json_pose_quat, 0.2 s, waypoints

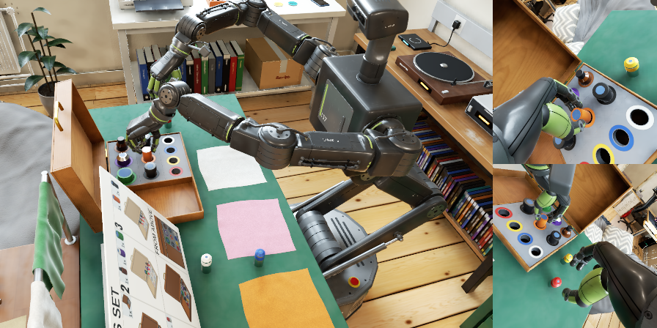R 543 -266 904, 0 1 -100, 94 34 0, 43, tips 15 18 125, 23 76 125, 6 76 125, -10 40 66, -22 39 59. L 636 -97 847, -4 4 -100, -95 31 5, 19, tips 15 -27 124, 24 -60 125, 6 -63 125, -10 -43 56, -22 -41 51. Base. Camera 672 798 1635, -27 -67 -69, -95 30 8
{"right": {"position": [0.543, -0.266, 0.904], "rotation": [0.005, -0.574, -0.819, -0.003], "gripper": 0.043, "thumb": [0.015, 0.018, 0.125], "index": [0.023, 0.076, 0.125], "middle": [0.006, 0.076, 0.125], "ring": [-0.010, 0.040, 0.066], "little": [-0.022, 0.039, 0.059]}, "left": {"position": [0.636, -0.097, 0.847], "rotation": [0.005, 0.587, -0.809, -0.027], "gripper": 0.019, "thumb": [0.015, -0.027, 0.124], "index": [0.024, -0.060, 0.125], "middle": [0.006, -0.063, 0.125], "ring": [-0.010, -0.043, 0.056], "little": [-0.022, -0.041, 0.051]}, "base": [0.000, 0.000, 0.000]}

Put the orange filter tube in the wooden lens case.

{"right": {"ring": [-0.010, 0.040, 0.067], "little": [-0.021, 0.039, 0.059]}, "left": {"position": [0.636, -0.097, 0.842], "rotation": [0.002, 0.588, -0.808, -0.030], "gripper": 0.004, "thumb": [0.016, -0.043, 0.120], "index": [0.023, -0.052, 0.123], "middle": [0.006, -0.055, 0.122], "ring": [-0.011, -0.043, 0.056], "little": [-0.021, -0.041, 0.051]}}
